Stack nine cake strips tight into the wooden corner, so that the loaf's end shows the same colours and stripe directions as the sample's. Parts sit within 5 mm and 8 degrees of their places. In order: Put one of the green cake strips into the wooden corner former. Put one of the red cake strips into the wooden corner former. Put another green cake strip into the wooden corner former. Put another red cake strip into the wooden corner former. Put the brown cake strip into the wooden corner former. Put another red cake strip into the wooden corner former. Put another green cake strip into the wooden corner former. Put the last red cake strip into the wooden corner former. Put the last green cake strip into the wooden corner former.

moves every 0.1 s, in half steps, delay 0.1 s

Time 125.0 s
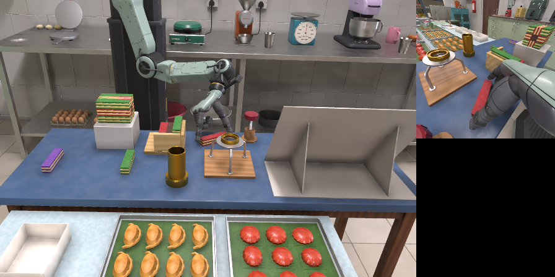C528 R512642529526586455414500449083t519487647i519625648m508553589r487548579e444603609

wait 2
Rt500508501i500497501
Rt500510501i500493501
Ri500491501
Rt500502501i500497501
Rt500508502i500494502m500500499r500500499
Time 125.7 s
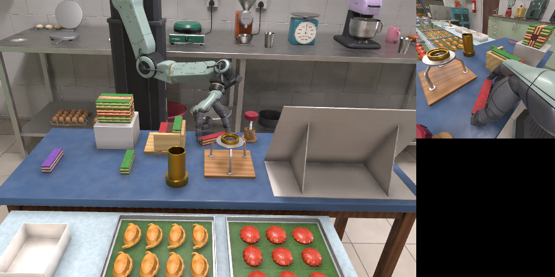C528 R512642529526586455414500449074t519493648i519620649m508553589r487548579e444603609

Rt500515502i500488503m500500496r500500496
Rt501518502i501483503
Rm500500496r500500496
Rm500500496r500500497
Rt500517502m500500496r500500497
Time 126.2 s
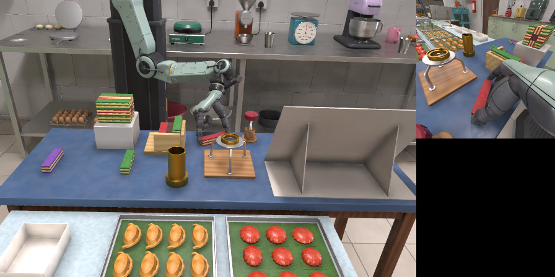C528 R512642529526586455414500449072t520495649i520619650m508553584r487548574e444603609

R500494500i500484503m500500496r500501497
R500488500
R498478498500498500500m500500496r500501497
R497466493500496502500
R494458489495490505500t501517502m500501497r500501498
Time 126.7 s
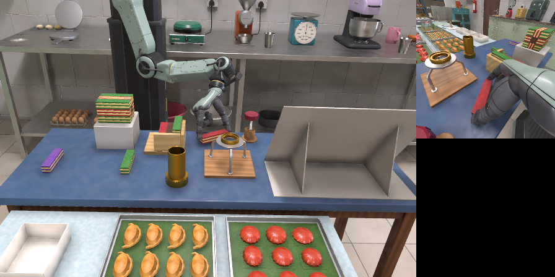C528 R511637528526586456415499448072t519495649i519619650m508553578r487550569e444603609

R490452480493482507500
R481450474490476510500r500502499
R473450472489472514500
R464452475488470518500
R456454475488472520500
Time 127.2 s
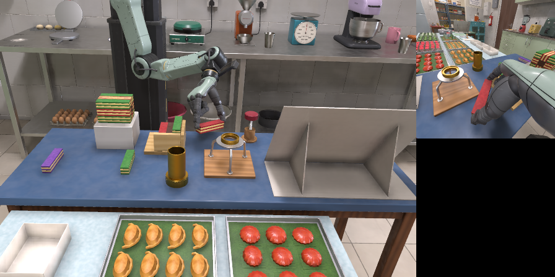C528 R506624521527585455430485430072t519495649i519619650m508554576r487552568e436605611

R451456478491474523500
R449458482495476524500
R447460488497478526500
R450462494499478528500
R455464499502480529500
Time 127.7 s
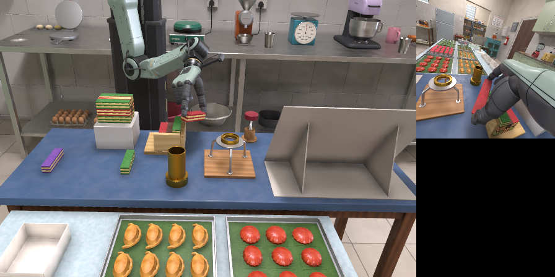C528 R491613517517589457454468417072t519495649i519619650m508554576r487552568e427607614

R457468502506482530500
R463476503508484530500
R468484506510486531500
R474492507514488531500
R476500508516490532500
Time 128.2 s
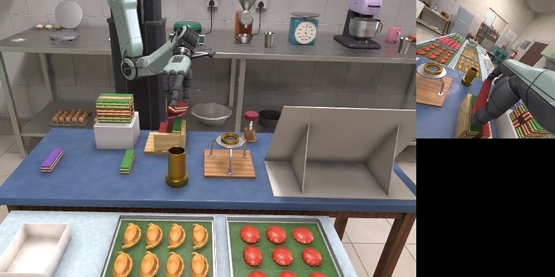C528 R481607519498594465476466409072t519495649i519619650m508554576r487552568e426607613

R480506506517490530500
R482510507519492530500
R484512509520492531500
R486514509521492529500
R488516510521494529500
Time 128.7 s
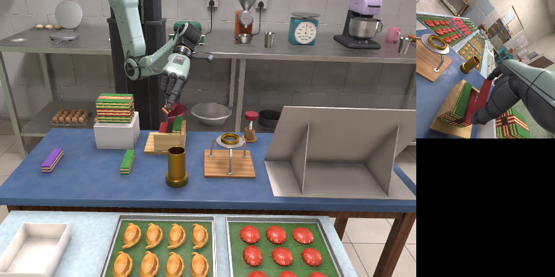C528 R475610521473594480493478403072t520495649i519619650m508554576r487552568e431606609

R490518510523494527500
R494520509522494525500
R494522509518496522500
R498522508515498517500
R501522504510498510500
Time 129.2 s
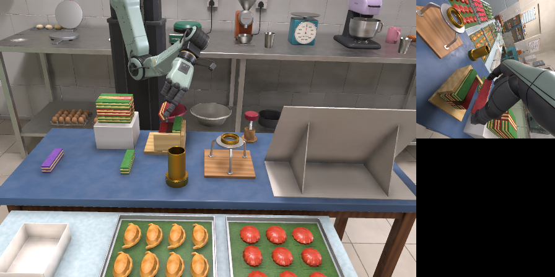C528 R472616525451587497501497400072t520495649i519619650m508554576r487552568e436604605

R502518502507498505500
R502510502
hold
hold
hold
R505518497
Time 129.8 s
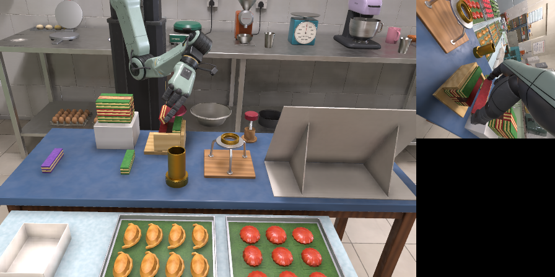C528 R472618525449586499502500400072t520495649i519619650m508554576r487552568e437604605

R509534496
R507532497
R504524499
R502514500
R502508500
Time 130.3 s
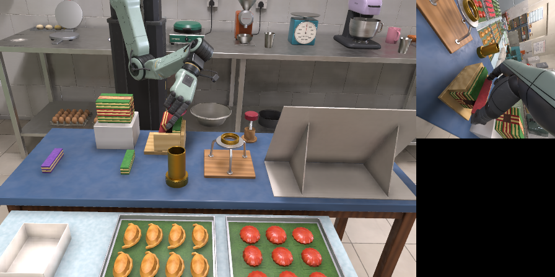C528 R473625525448586499502500400072t520495649i519619650m508554576r487552568e436604606

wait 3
Rt500509501i501492502
Rt500501500i500499500
Rt500499500i500501500
hold
Rt500499500
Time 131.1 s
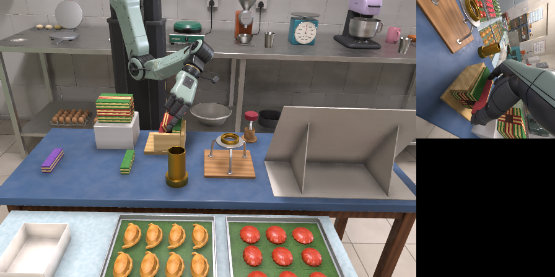C528 R474626525449586499502500400075t520493648i519622649m508554576r487552568e436604606

Ri500501500
Rt500497500i500503499m500500501r500500501
Rt500494499i500504499m500499506r500498505
Ri501504499m500500507r500497508
Rm500500507r500497508
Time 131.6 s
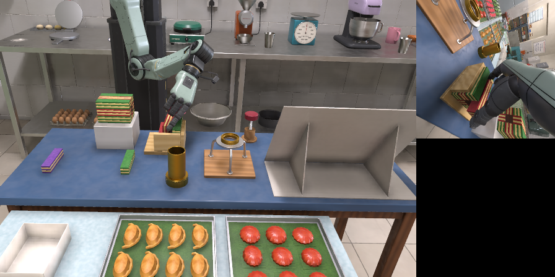C528 R474626525449586499502500400082t520488648i519625648m508553581r487550573e436604606

Rm500500507r500499506
R498498500492500500500i500499500m500499506
R496492497480500500500r500500502
R494492491478500500500
R494498478486500499500i500504499
